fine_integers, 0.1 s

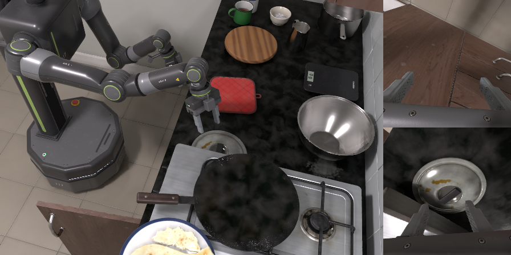R 781 -254 932, 32 -25 -92, 62 79 0, 60. L 565 151 703, 42 -5 -91, -29 94 -19, 110. Camera 886 -1012 1940, -13 58 -80, 97 26 3
78094,-25421,93233,8965,25931,-1903,6033,56533,15116,70333,-4588,26816,-1750,11000

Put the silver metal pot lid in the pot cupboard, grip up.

79562,-26434,91579,8940,24919,-2361,6033,56544,15099,70279,-4588,26823,-1747,11000
